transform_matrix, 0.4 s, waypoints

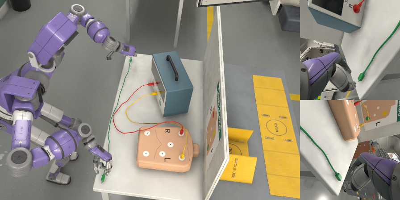R 463 -385 55, 0 -62 -79, 100 1 -1, 17, tips 15 25 125, 15 69 125, 7 43 74, -10 40 66. L 455 448 54, 1 62 -79, -100 2 0, 17, tips 15 -25 124, 15 -69 125, 7 -43 74, -10 -40 66. Base. Camera 705 -997 1353, -5 64 -77, 99 13 5
right matrix: -0.011 1.000 0.002 0.463 0.787 0.010 -0.617 -0.385 -0.617 -0.005 -0.787 0.055; gripper: 0.017; thumb: 0.015 0.025 0.125; index: 0.015 0.069 0.125; middle: 0.007 0.043 0.074; ring: -0.010 0.040 0.066
left matrix: -0.015 -1.000 0.009 0.455 -0.787 0.017 0.616 0.448 -0.616 0.002 -0.788 0.054; gripper: 0.017; thumb: 0.015 -0.025 0.124; index: 0.015 -0.069 0.125; middle: 0.007 -0.043 0.074; ring: -0.010 -0.040 0.066
base: 0.000 0.000 0.000

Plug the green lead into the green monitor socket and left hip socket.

right matrix: -0.013 1.000 0.006 0.464 0.789 0.014 -0.614 -0.385 -0.614 -0.003 -0.789 0.029; gripper: 0.000; thumb: 0.016 0.035 0.122; index: 0.016 0.061 0.124; middle: 0.007 0.043 0.073
left matrix: -0.004 -1.000 0.002 0.456 -0.788 0.004 0.616 0.448 -0.616 0.001 -0.788 0.030; gripper: 0.001; thumb: 0.016 -0.032 0.123; index: 0.016 -0.061 0.123; middle: 0.006 -0.044 0.073; ring: -0.010 -0.040 0.065
